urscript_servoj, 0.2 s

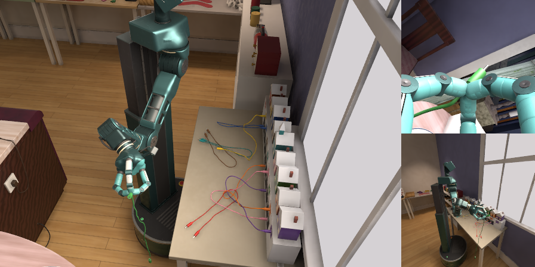R joints 74 47 98 60 -100 37, 411 -539 521, 74 -65 -13, -52 -69 50, 0, tips 0 -10 137, 5 3 135, -9 5 137. Torso joints 737. Base. Camera 939 -867 1309, -47 57 -67, 77 64 2
servoj([1.2976, 0.8183, 1.7028, 1.0523, -1.7394, 0.6408])
rq_move(254)
set_thumb([0.000, -0.010, 0.137])
set_index([0.005, 0.003, 0.135])
set_middle([-0.009, 0.005, 0.137])
set_torso([0.737])
set_base([0.000, 0.000, 0.0000])

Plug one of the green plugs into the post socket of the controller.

servoj([1.2457, 0.8666, 1.7947, 1.1159, -1.7716, 0.7537])
rq_move(255)
set_thumb([0.000, 0.001, 0.129])
set_index([-0.006, -0.003, 0.126])
set_middle([0.005, -0.003, 0.125])
set_base([0.000, 0.000, 0.0001])
